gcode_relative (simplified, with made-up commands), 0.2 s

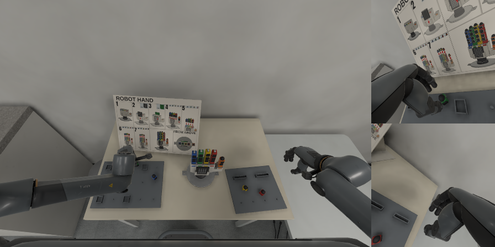R 392 -424 177, -1 0 -100, 100 -1 -1, 33, tips 17 22 124, 26 71 125, 6 72 124, -13 40 67. L 465 253 63, 0 0 -100, -87 -49 0, 33, tips 17 -22 124, 26 -72 125, 6 -71 124, -13 -40 67. Base. Head 0 53. Camera 125 0 800, 61 0 -79, 0 -100 0

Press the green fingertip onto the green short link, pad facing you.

T1 G91 G1 X0.0 Y0.0 Z0.0 A0.0 B0.0 C0.0 S33.1
T2 G91 G1 X0.3 Y0.4 Z0.2 A0.0 B0.0 C0.0 S33.2
